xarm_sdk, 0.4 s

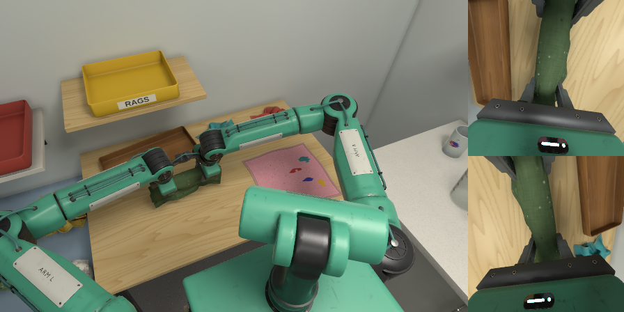R 597 -7 83, 33 13 -94, 94 7 34, 42. L 585 116 82, 33 -8 -94, -94 -7 -32, 39. Base. Camera -68 157 921, 61 -27 -74, -39 -92 1
right.set_servo_cartesian([597.1, -6.7, 82.6, 160.0, -5.7, 96.5])
right.set_gripper_position(321)
left.set_servo_cartesian([585.0, 116.0, 81.7, -161.1, -5.7, -87.8])
left.set_gripper_position(305)
base.move(0.0, 0.0, 0.0)

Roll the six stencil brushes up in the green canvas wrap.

right.set_servo_cartesian([623.5, 9.2, 85.0, 152.3, -5.2, 98.0])
right.set_gripper_position(4)
left.set_servo_cartesian([609.3, 131.9, 84.0, -153.6, -5.2, -87.5])
left.set_gripper_position(0)
